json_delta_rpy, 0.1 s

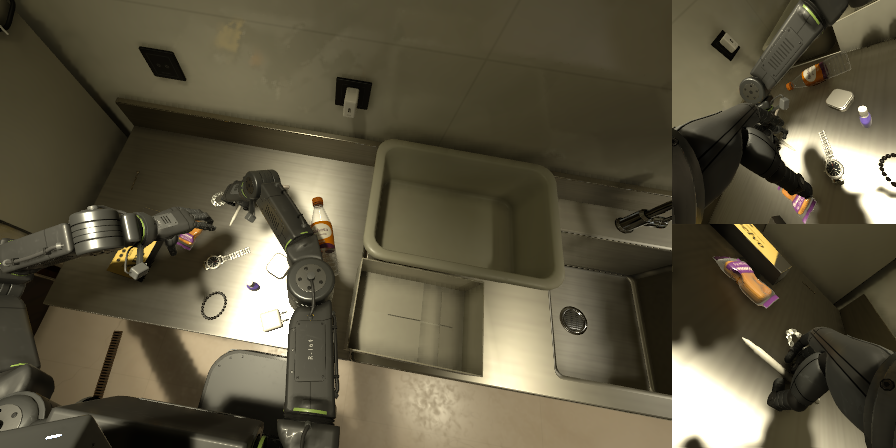R 610 100 798, 0 0 -100, 16 99 0, 15, tips 14 20 90, 14 59 92, 5 36 62, -8 33 55, -18 33 50. L 442 121 973, 0 0 -100, -76 64 0, 81, tips 13 9 104, 18 -88 104, 3 -88 106, -10 -88 102, -24 -87 87. Base. Camera 250 -205 1666, 38 2 -92, 16 -99 5

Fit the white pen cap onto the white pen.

{"right": {"grip": 0.17, "thumb": {"thumb_x": 0.5, "thumb_y": 2.6, "thumb_z": 0.0}, "index": {"index_x": 0.9, "index_y": -2.7, "index_z": -0.1}}}
